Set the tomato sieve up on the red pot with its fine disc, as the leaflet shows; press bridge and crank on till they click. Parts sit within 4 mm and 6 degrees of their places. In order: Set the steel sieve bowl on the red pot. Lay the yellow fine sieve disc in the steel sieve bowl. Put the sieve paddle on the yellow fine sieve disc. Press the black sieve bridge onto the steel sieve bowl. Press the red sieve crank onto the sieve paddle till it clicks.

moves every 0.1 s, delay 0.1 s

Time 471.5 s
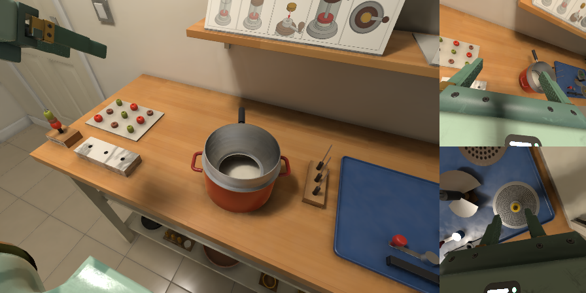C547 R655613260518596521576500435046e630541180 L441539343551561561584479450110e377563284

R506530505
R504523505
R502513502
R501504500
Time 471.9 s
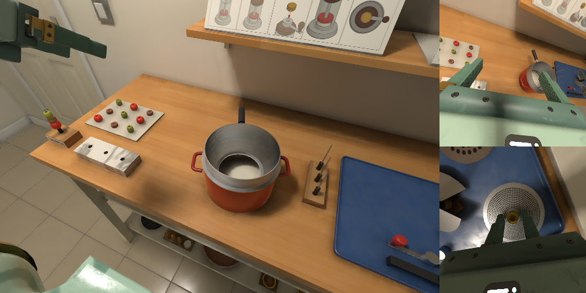C547 R658625261518596521575500434033e631546184 L441539343551561561584479450110e377563284

hold
hold
R500500500500500500467
hold
hold
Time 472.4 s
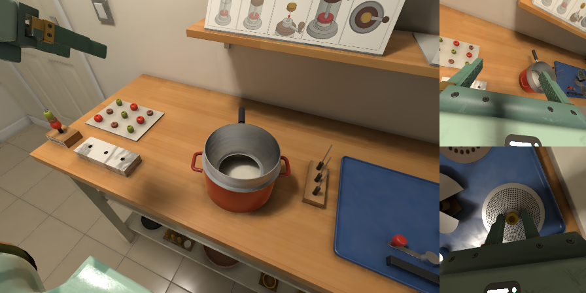C547 R658626261518596521575500434022e631546185 L441539343551561561584480450110e377563284

hold
R499497500
R499487501
R498476501500499500500
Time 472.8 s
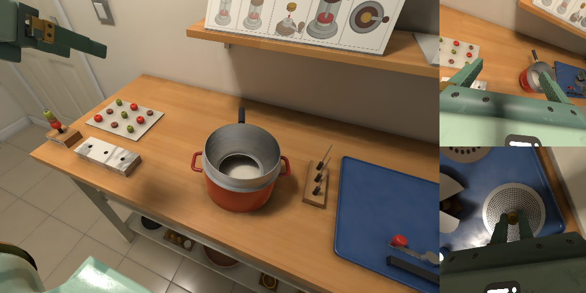C547 R657625261518596521575500434020e631546184 L441539343551561561584480450110e377563284

R494467503500498500500
R490461506500496500500
R486456510500493500500
R482453512500491500500
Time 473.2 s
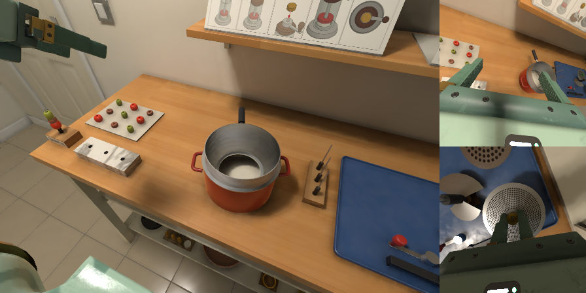C547 R654610263518596522578500437020e630543182 L441539343551561561584480450110e377563284

R476455516500489500500
R470462521500488501500
R463471525500487501500
R458481528500487500500
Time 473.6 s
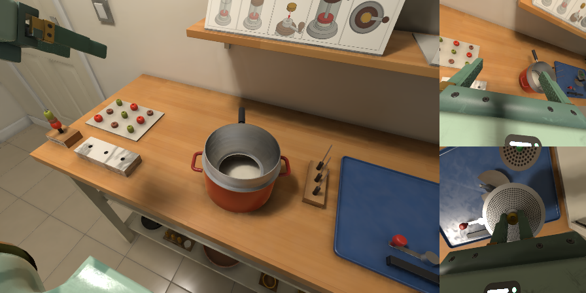C547 R645593270514596524586500449020e631541185 L441539343551561561584480450110e377563284

R456490530500488500500e505507531
R455496530500488500500
R454498530500487500500
R453499529501488501500
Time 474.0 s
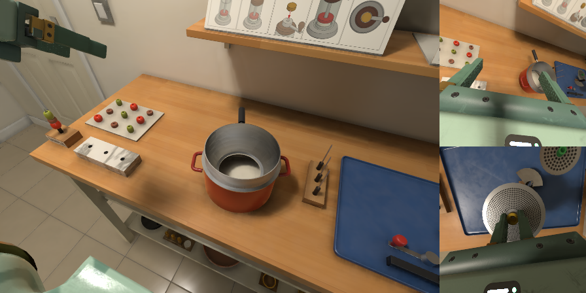C547 R623588284509596526595499469020e633545198 L441539343551561561584480450110e377562284

R453499528501488501500
R453499526500487500500
R452499526500487500500
R452499526500488500500
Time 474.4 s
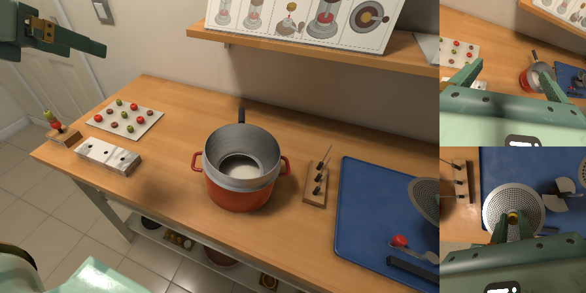C547 R602587297504596527599500488020e632548216 L441539343551561561584480450110e377562284

R452499525500488500500
R452499524501488501500
R452499523501488501500
R450499522501487500500
